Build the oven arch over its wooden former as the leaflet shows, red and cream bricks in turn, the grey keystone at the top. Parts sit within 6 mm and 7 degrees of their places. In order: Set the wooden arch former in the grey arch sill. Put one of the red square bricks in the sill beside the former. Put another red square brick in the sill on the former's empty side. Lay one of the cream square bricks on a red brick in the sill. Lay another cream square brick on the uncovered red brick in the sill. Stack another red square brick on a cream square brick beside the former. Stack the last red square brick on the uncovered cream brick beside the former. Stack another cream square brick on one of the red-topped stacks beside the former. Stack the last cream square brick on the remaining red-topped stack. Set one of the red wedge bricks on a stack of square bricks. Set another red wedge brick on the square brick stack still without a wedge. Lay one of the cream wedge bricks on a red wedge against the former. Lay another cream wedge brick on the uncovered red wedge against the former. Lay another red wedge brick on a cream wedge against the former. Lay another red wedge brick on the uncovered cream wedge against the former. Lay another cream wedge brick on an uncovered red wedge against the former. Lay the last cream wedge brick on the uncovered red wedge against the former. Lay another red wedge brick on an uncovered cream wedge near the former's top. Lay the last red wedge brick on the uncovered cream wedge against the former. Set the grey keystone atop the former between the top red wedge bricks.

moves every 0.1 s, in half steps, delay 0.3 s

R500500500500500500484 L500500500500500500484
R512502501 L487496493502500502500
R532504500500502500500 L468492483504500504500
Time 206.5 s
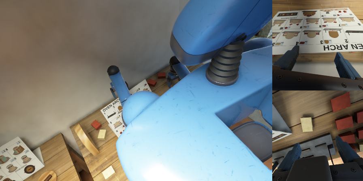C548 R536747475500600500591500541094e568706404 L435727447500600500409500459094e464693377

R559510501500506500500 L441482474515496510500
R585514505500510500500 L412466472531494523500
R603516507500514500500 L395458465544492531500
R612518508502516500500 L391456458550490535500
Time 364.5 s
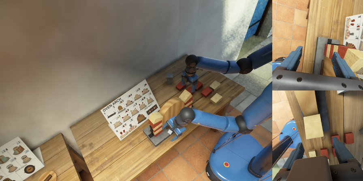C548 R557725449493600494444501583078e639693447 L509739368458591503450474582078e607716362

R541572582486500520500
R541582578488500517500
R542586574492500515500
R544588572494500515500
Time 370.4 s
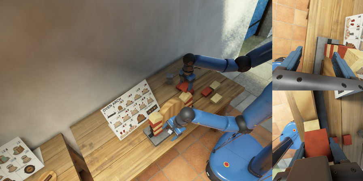C548 R547725441500600500444500583059e626678440 L509739368458591503450474582078e608716362

hold
R502498502
hold
R500498500
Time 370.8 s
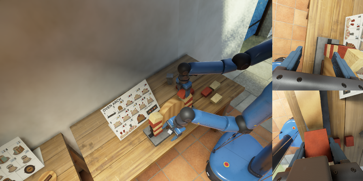C548 R544729436504600503444500583059e622672436 L509739368458591503450474582078e608716362

R496506496
R493518495
R496522496
R500518502
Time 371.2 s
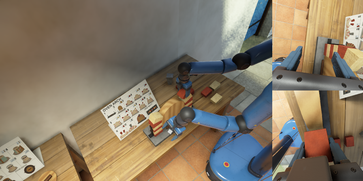C548 R544729436504600502444500583059e622671436 L509739368458591503450474582078e608716362

R504514504
R506512503
R504506502
R502504502500498500519
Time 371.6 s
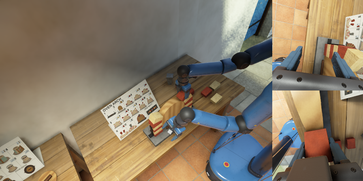C548 R543734436504600502444500583059e621670436 L509739368458591503450474582078e608716362

R502502500
R502502500500500500500
hold
hold
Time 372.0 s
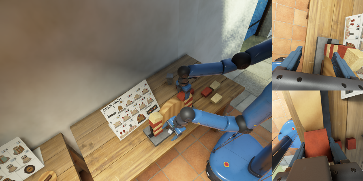C548 R544735436504600502443500582063e622671437 L509739368458591503450474582078e608716362

hold
hold
R500476500
R500450500 L502502504
R498436498 L516506520
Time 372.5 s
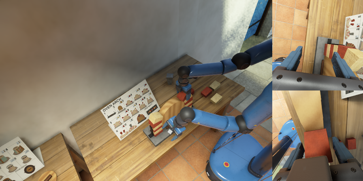C548 R544736436504600502443500582078e622671437 L509739368458591503450474582078e608716362

R502434502 L537514540500500498500
R514442519499506508500 L561522562502500496500
R530460537498516516500 L579528578501500494500
R550476553496524521500 L587528577501500490500
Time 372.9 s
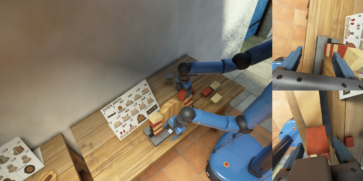C548 R544725436503600502443500582078e622671437 L511740371458591503450474582078e611717363

R562484566495528523500 L586526567501502488500
R569496573493534523500 L590528562500502486500
R577506580491542525500 L602532565502500484500
R588518583489548523500 L611534570502500480500
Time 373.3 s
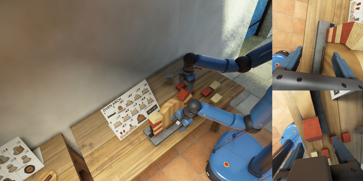C548 R551717445490600501455495589078e634688442 L528746387463593503448476582078e623718362

R594530582486548518500 L613534572502500480500
R596540582483548514500 L611532576500500480500
R595546578483550508500 L604532583500502480500
R595552574482550504500 L597534590500502482500
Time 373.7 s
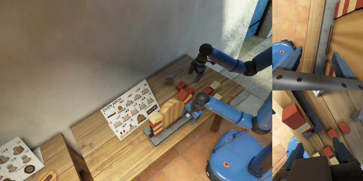C548 R569718462473596499487497599078e655704450 L550753403475597504446483582078e630718358

R597554572482548500500 L589534597500500486500
R598554567483548494500 L582534603499500488500
R600554565485546490500 L575532608499500488500
R604556565487546487500 L569532613499500490500
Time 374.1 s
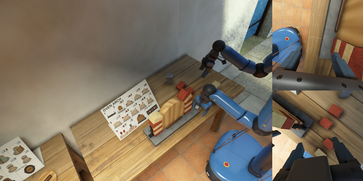C548 R590729480466594497524511597078e675713452 L572760421487599503445490583078e628718359

R606552567488546483500 L565532615499500490500
R610548566492544481500 L562530618499500492500
R612544564494540479500 L558530618499500494500
R614538564495538476500 L553530617501500494500
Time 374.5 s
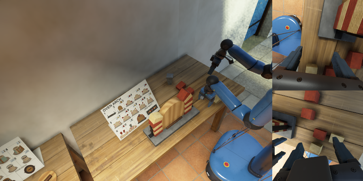C548 R612741494472596497557519580078e687716451 L588768445494600501444496583078e622717374

R614530566497536476500 L547526609501500494500
R610526564500530478500 L536522591
R603522561500522480500 L523516564500500498500
R584514551500514486500 L512510539
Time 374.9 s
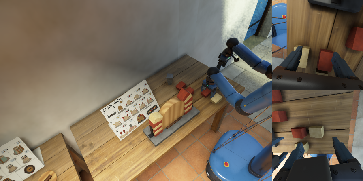C548 R637750509487599499581511558078e692717451 L600775470498600500444499583078e619711395

R556508536503508492500
R533504522 L500500502
hold
R502500502500498498500
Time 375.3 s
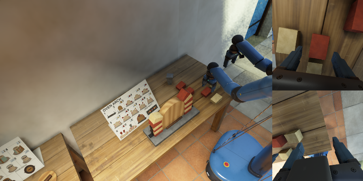C548 R657754521498600499590502544078e694716454 L605779483500600499444501583078e619706406

hold
hold
hold
L500520500
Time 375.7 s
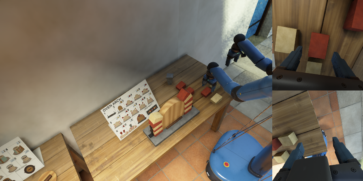C548 R660755523500600500590500544078e694716454 L605779483500600500444500583078e619706405

L500540500
L500552500
L500554500
L500548500
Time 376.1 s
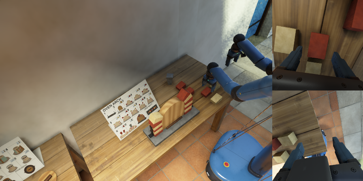C548 R660755523500600500590500544078e694716454 L605782483500600499444500583078e619705407

L500536500502500500464
L500522500
L500510500
hold
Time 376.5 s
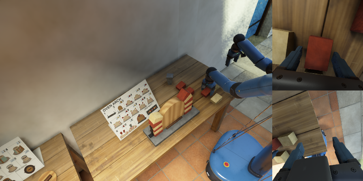C548 R660755524500600500590500545078e694716454 L605793483500600499444500583078e618702411

hold
hold
hold
hold
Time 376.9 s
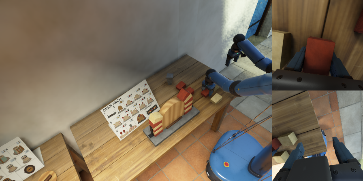C548 R660755523500600500590500545078e694716454 L605795483500600500444500583059e618702412

L500474500
L500450500
L496434500500498502500
L488430497500494504500
L461424496505480509500
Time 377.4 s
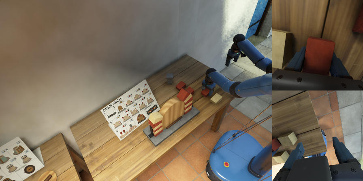C548 R659755524500600500590500545078e694716454 L605790483500600500444500583059e618704409

L433422491508466517500
L414416486510456519500
L403410483512448521500
L399410479514444521500
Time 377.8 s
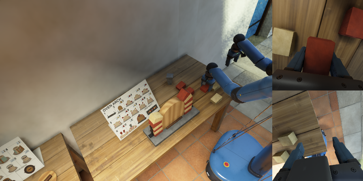C548 R660755524500600500590500545078e694716454 L597774482492600503433492574059e618708402

L399412475516444518500
L400414473516442518500
L398414471518440518500
L398416467522440516500
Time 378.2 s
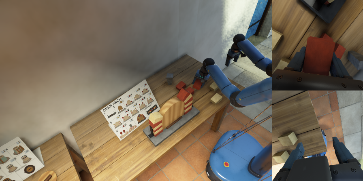C548 R659755523500600500590500545078e694716454 L575755477476597507412475540059e614709397

L397418461524438513500
L396422455523436511500
L396426451525434511500
L397430447527432511500
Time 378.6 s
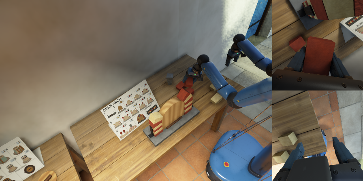C548 R660755524500600500590500545078e694716454 L553737469462592508408462492059e609709397

L401436441527432511500
L404446436529430509500
L408454430529430509500
L413466425527430507500
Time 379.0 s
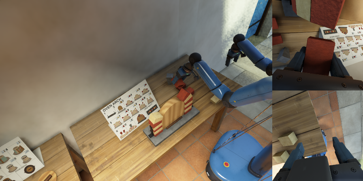C548 R659755523500600500590500545078e694716454 L531722457452587503429463441059e601706397

L419476421527430507500
L426488412527428507500
L433500407525428507500
L442518400521428508500
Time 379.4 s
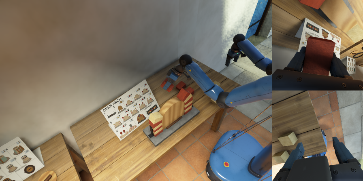C548 R659755523500600500590500545078e694716454 L511715440447585494473477406059e592704395

L452532395519430508500
L467544399515436506500
L480548410511446505500
L491542437504462504500
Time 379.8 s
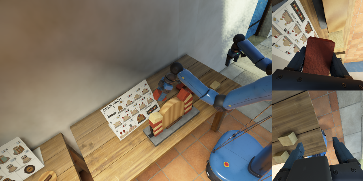C548 R659755523500600500590500545078e694716454 L498719418450584480528494404059e587704389

L500530464502478502500
L504514483
L504502496
hold
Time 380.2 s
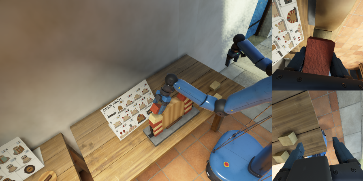C548 R659755523500600500590500545078e694716454 L495728403455584470556500417059e587705384

hold
L504508502
L506518503
L504522504498500502500
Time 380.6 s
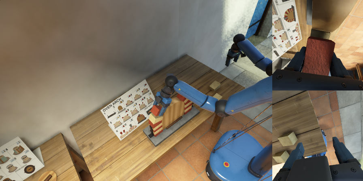C548 R660755523500600500590500545078e694716454 L495729403455584470556500417059e587706383

L500518500
L498514498
L498510498
L500506498
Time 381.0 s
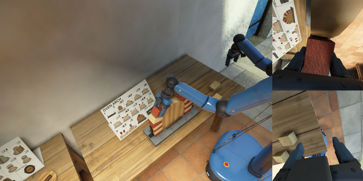C548 R659755523500600500590500545078e694716454 L496734403455584469556500417059e589707383

L500502498500500500519
L500500498
hold
hold
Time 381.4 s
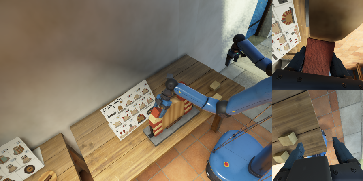C548 R659755523500600500590500545078e694716454 L495736403455584469556500417059e589707382

hold
hold
L511480507
R500498500 L522460514
L528450519
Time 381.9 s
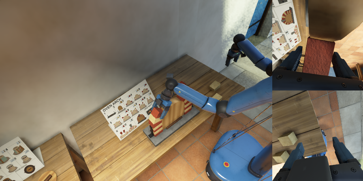C548 R660755523500600500590500545078e694716454 L495736403455584469556500417078e589707382

L535448522502500500500
L554456530508502503500
L575466540515504504500
L592470548521506504500
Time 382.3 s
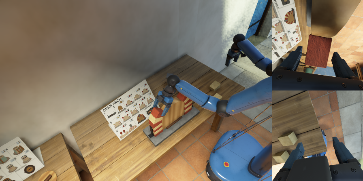C548 R659755523500600500590500545078e694716454 L500727406454584469556500417078e590707384

L605472557523506504500
L611478558523506504500
L613486560522506502500
L613498558522506500500
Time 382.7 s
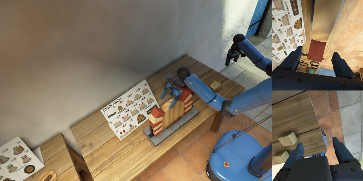C548 R659755523500600500590500545078e694716454 L517719416451585482553513416078e601711383

L613512558520504498500
L613526556515504494500
L610538552511504493500
L606550548507502491500
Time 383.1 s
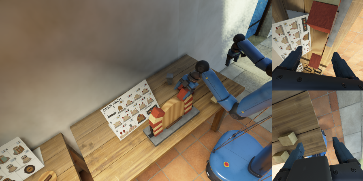C548 R660755524500600500590500545078e694716454 L542717429449586498549527417078e613715379

L604562547503500490500
L600572545501500488500
L597578541498500486500
L593584538494500485500
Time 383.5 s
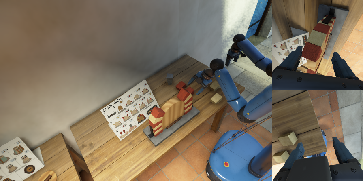C548 R660755523500600500590500545078e694716454 L565726440453588505549531418078e621717375

L591586536492500485500
L591588536490498485500
L588590534488498485500
L586590535488498485500
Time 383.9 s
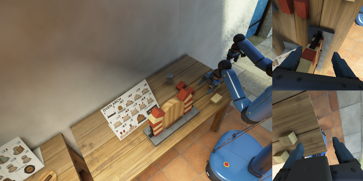C548 R660755523500600500590500545078e694716454 L586743450461592502552524418078e624717375

L586590533488498485500
L580584529488498487500
L567572525491498489500
L548554517493498491500
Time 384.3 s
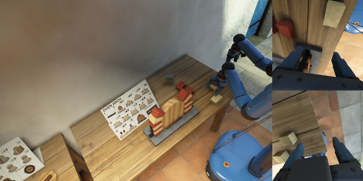C548 R660755523500600500590500545078e694716454 L605762457471595493555511417078e626715383

L531536511495498492500
L517518504
L504506502
hold
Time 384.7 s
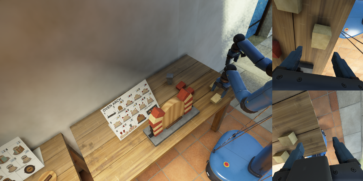C548 R660755524500600500590500545078e694716454 L618776462477596486557501418078e628713391

hold
L500520498
L498540498
L496552496
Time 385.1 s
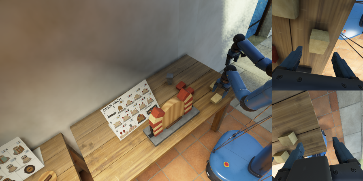C548 R659755523500600500590500545078e694716454 L619778463479597485557500418078e628712392

L494554497
L496550496
L498538498500500500464
L498522500
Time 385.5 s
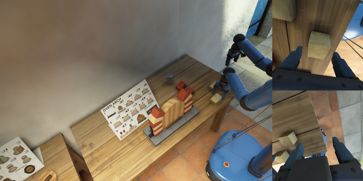C548 R660755524500600500590500545078e694716454 L618787462479597485557500418078e628712393

L500508500
L500502498
hold
hold
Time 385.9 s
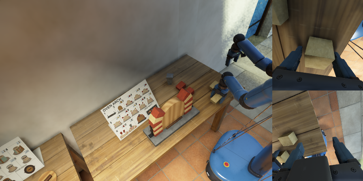C548 R659755524500600500590500545078e694716454 L617794462479597485557500418078e628711395

hold
hold
hold
hold
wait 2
